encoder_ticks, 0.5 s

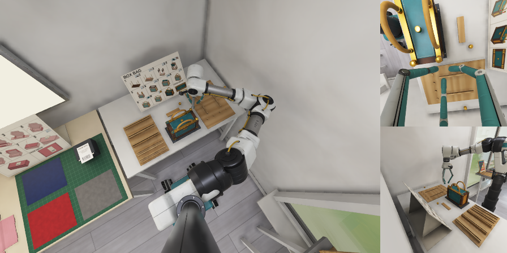R joints 50 63 -49 124 78 -103 92, 471 -319 176, -1 0 -100, 78 -63 -1, 31, tips 0 -22 199, 19 10 199, -18 11 199. Torso joints 425. Base. Camera 31 -37 1118, 31 -18 -93, -50 -87 0
2621,2768,1490,3462,2937,875,3100,31,0,-22,199,19,10,199,-18,11,199,425,0,0,2048

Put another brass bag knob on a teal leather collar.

2591,2822,1477,3295,2905,957,2632,31,0,-22,199,19,10,199,-19,11,199,425,0,0,2048
